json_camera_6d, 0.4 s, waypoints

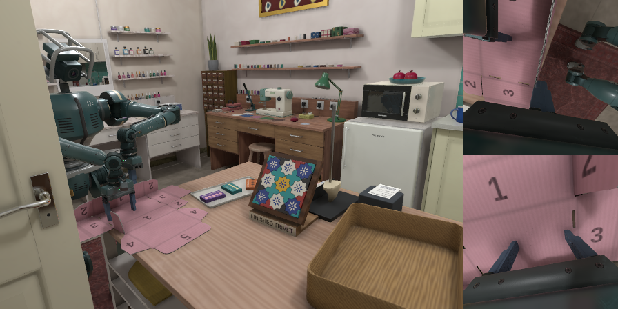R -425 225 1191, 5 96 28, -64 25 -73, 92. L -422 123 1322, 6 97 25, -75 -12 65, 0. Base. Camera 557, -4 -96 -29
{"right": {"position": [-0.425, 0.225, 1.191], "rotation": [0.769, 0.141, -0.624, -0.638, 0.247, -0.730], "gripper": 0.092}, "left": {"position": [-0.422, 0.123, 1.322], "rotation": [-0.656, 0.230, -0.719, -0.752, -0.123, 0.647], "gripper": 0.000}, "base": [0.000, 0.000, 0.000]}

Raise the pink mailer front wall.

{"right": {"position": [-0.433, 0.243, 1.197], "rotation": [0.784, 0.157, -0.600, -0.620, 0.229, -0.750], "gripper": 0.092}, "left": {"position": [-0.386, 0.158, 1.302], "rotation": [-0.657, 0.232, -0.718, -0.740, -0.011, 0.673], "gripper": 0.000}, "base": [0.001, 0.000, 0.000]}
